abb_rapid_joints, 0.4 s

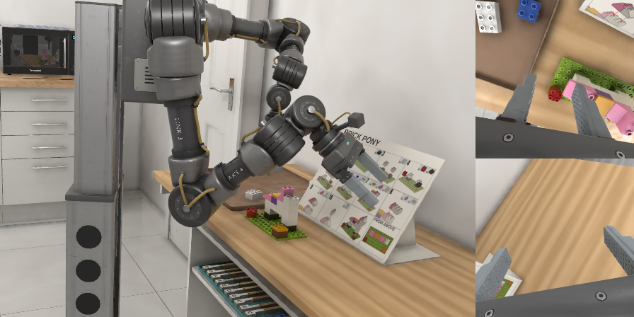R joints 6 -2 22 135 -42 -88 50, 502 -346 251, 75 -22 -63, -42 -89 -19, 110. L joints 87 26 -117 127 -68 -19 41, 367 190 147, 0 0 -100, 53 -85 0, 43. Torso joints 846. Base. Camera 112 -1443 566, 9 97 -24, 99 -7 7
T_ROB_R: MoveAbsJ [5.9,-2.5,22.0,135.2,-42.4,-88.4,49.8], vmax, fine, tool0;
T_ROB_R: g_MoveTo 110.0;
T_ROB_L: MoveAbsJ [87.2,25.8,-117.2,127.3,-68.1,-18.9,40.7], vmax, fine, tool0;
T_ROB_L: g_MoveTo 43.3;
Set_torso [846.1];
Set_base [0.0,0.0,0.0];

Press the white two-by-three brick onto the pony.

T_ROB_L: MoveAbsJ [80.6,40.0,-121.8,124.6,-61.6,-26.6,28.5], vmax, fine, tool0;
